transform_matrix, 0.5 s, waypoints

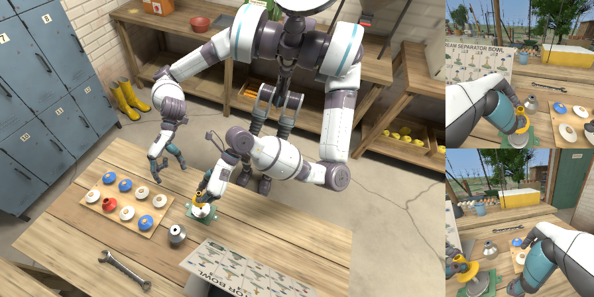R 678 -265 151, 29 48 -83, 85 -52 0, 59, tips 21 4 153, 21 111 155, 9 55 92. L 719 -113 161, 24 -49 -84, -90 -43 0, 4, tips 22 -40 153, 24 -75 155, 9 -55 79. Base. Camera 1013 90 899, -56 -23 -79, -40 92 2
right matrix: 0.432 0.855 0.288 0.678 0.708 -0.519 0.479 -0.265 0.559 -0.003 -0.829 0.151; gripper: 0.059; thumb: 0.021 0.004 0.153; index: 0.021 0.111 0.155; middle: 0.009 0.055 0.092
left matrix: 0.356 -0.904 0.235 0.719 -0.758 -0.427 -0.493 -0.113 0.546 -0.003 -0.838 0.161; gripper: 0.004; thumb: 0.022 -0.040 0.153; index: 0.024 -0.075 0.155; middle: 0.009 -0.055 0.079
base: 0.000 0.000 0.000

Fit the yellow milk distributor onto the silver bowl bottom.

right matrix: 0.432 0.855 0.288 0.678 0.708 -0.519 0.479 -0.266 0.559 -0.003 -0.829 0.151; middle: 0.009 0.054 0.092
left matrix: 0.361 -0.902 0.237 0.719 -0.757 -0.432 -0.491 -0.112 0.545 -0.002 -0.838 0.113; gripper: 0.000; thumb: 0.022 -0.048 0.151; index: 0.025 -0.068 0.153; middle: 0.009 -0.055 0.080
